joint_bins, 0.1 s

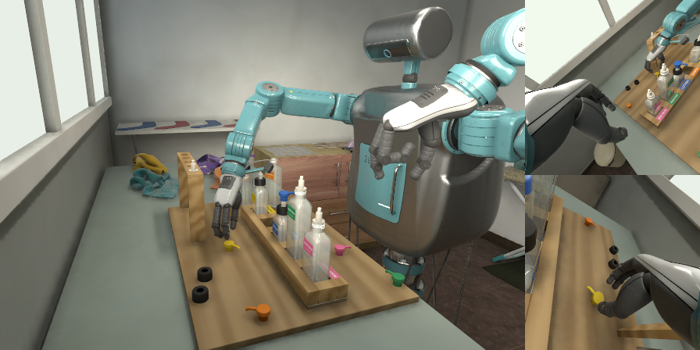R joints 107 18 -119 82 92 -29 17, 570 -14 75, 0 0 -100, 64 77 0, 38, tips 15 20 124, 24 74 125, 6 73 125. L joints 88 91 -48 120 107 -79 20, 386 347 312, -6 -20 -98, -95 30 0, 25, tips 15 -19 124, 15 -74 125, 7 -44 74. Torso joints 298. Base. Camera 749 745 447, -32 -90 -28, -94 33 2

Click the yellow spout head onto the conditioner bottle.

126 127 127 127 126 129 129 102 128 128 128 128 128 128 128 128 128 128 128 128 128 128 128 128 67 128 128 128 128 128 128 128 128 128 128 128 128 128
